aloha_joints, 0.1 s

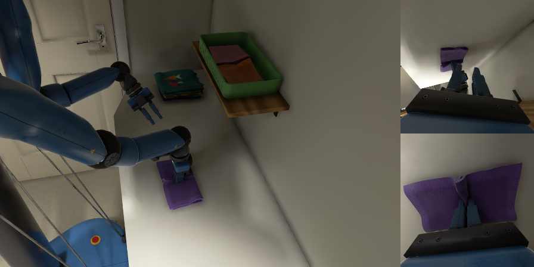R joints -32 25 43 0 -68 29, 479 34 818, 1 0 -100, -6 100 0, 9. L joints 28 -14 106 44 -80 -117, 427 230 960, 50 -50 -70, 86 22 46, 26. Torso joints 842. Base. Camera 304 -658 1759, 24 68 -70, 96 -27 7
[0.494, -0.240, 1.842, 0.764, -1.390, -2.040, 0.28, -0.562, 0.442, 0.748, -0.005, -1.186, 0.506, 0.09, 0.842, 0.000, 0.000, 0.000]

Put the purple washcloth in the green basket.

[0.493, -0.239, 1.841, 0.763, -1.390, -2.040, 0.28, -0.562, 0.443, 0.748, -0.004, -1.189, 0.505, 0.05, 0.842, 0.000, 0.000, 0.000]
